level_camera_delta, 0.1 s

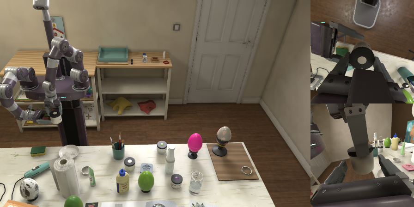R -676 1187 1393, 100 1 -4, -4 0 -100, 94. L -647 1146 1392, -1 100 -1, 99 1 16, 72. Base. Camera 1407, 3 59 80, 100 -5 0

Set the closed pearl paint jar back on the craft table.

R471501502499500500500 L501500500500497499490 B500500500
